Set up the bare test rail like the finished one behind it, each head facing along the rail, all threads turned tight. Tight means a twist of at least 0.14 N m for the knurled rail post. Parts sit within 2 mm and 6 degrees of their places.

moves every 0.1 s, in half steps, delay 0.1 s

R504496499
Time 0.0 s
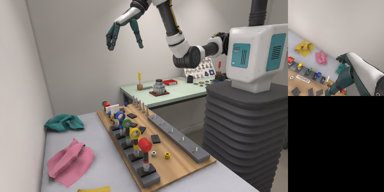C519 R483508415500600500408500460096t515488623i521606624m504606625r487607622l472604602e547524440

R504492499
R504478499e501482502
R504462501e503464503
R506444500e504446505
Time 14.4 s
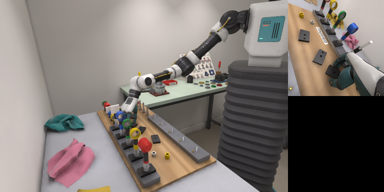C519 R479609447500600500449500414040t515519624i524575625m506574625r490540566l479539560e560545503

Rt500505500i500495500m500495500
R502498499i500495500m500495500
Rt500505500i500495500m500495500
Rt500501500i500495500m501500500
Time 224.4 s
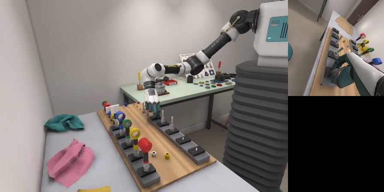C519 R511600455500600500515500401026t515526624i524567626m507567625r490540566l479540559e577545511

hold
hold
R502498499
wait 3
Rt500504500i500494500m500495500
hold
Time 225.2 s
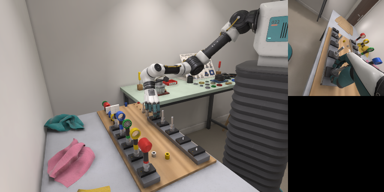C519 R511600455500600500515500401026t515526624i524567626m507567625r490540566l479540559e577545510

Rt500504500i500494500m500495500
Rt500504500i500494500m500495500
Rt500499500i500498500m500495500
Ri500499499m500497500
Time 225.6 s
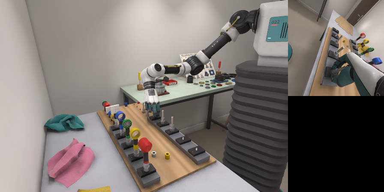C519 R511600455500600500515500401017t515529624i524561626m507562625r490540566l479540559e577545510

R503496501t501511497i499493498m499496498r500500499l500500499
Rt502523493i498489496m499492496r500500497l500500497
Ri498488496m499491495
Ri497488496m500490495r500500497
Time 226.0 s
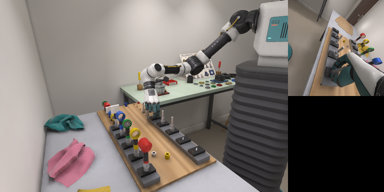C519 R511600455500600500515500401014t515531624i524560626m506560625r490540565l479540558e577545511

Rt502520493i497487495r500500497l501501498
Rt502521492l501501498
Rt502522492m499489495r500500497l501501498
R502494499500510500500r500500497l500500498
R502494499500522500500t502523492i498486495l500500498
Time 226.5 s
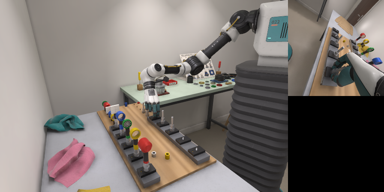C519 R511600455500600500515500401013t515531624i524560626m506560625r491540561l479541555e577545511

R503494501500540500500r499501497l500500498
R503494501501554502500t502525490i497485494m500488494l500501498
R503496501501564502500t502526490
R503496501499564503500t503528489i496484494m500486494r500501499l500501499
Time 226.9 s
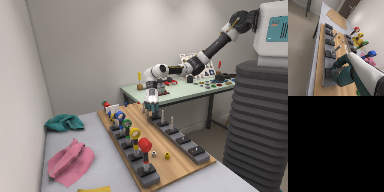C519 R511600455500600500490500400013t515532624i525559625m506560625r490541558l479541552e581547517

R502494499498564501500
R502496499500566500500m499486493r500501499
R502496499500566500500t504528488r500501499
R503496501500562500500
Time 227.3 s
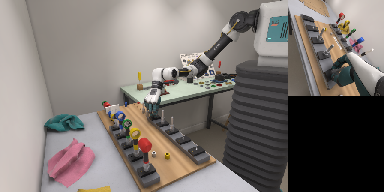C519 R511600455500600500448500415013t514532624i524559626m507560626r490542557l478542551e589552521

R501496502500548500500
R500494500500534500500
R502494499503524501500
R503496501503522501500
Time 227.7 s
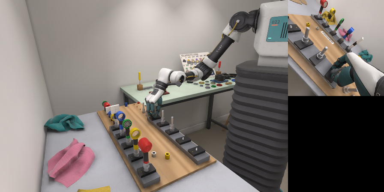C519 R511600455500600499422499437012t514532624i524559626m506560625r490542556l478542551e594557518

R503496501500522500500
R503494501500524500500
R503496501500538500500
R501496502502554499500
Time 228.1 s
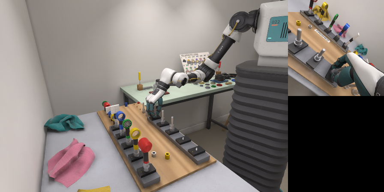C519 R511600455500600499413499450012t514532624i524559626m506560625r490542556l478542551e597559515

R503496501502564499500
R503496501502562499500t505528489i497484493
R503494501500548500500
R503494501501532502500
